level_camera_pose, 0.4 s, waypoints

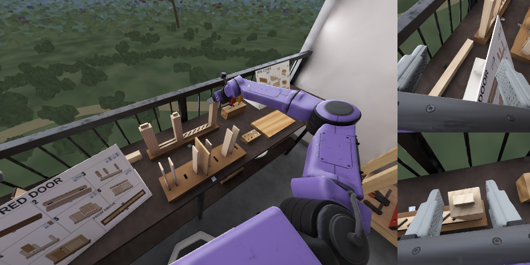R 90 440 668, -37 71 60, 85 0 53, 58. L -538 304 166, 43 49 76, 82 15 -56, 94. Base. Camera 1482, 0 73 68, 100 0 0
R523610417463571560585500553058 L365576292543549576582515444094 B500500500

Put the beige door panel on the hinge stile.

R519598406463572559585499553050 L365576291
